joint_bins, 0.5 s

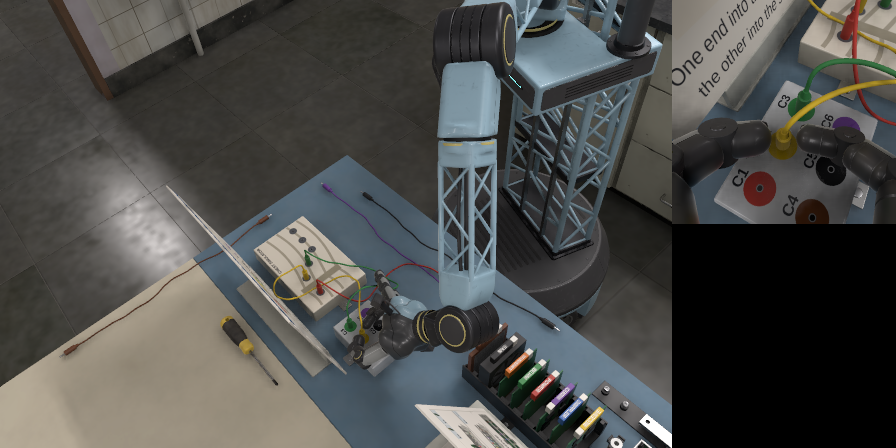R joints -45 68 13 75 110 -72 52, 698 475 64, 55 -56 -62, -72 -69 -2, 18, tips 0 -22 157, 30 125 157, 0 20 160, -30 120 161. Torso joints 577. Base. Camera 817 1086 1157, -12 -63 -77, -93 34 -13

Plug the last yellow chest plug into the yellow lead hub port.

128 128 128 128 128 128 128 7 128 133 128 128 128 128 128 121 128 128 128 128 128 128 128 128
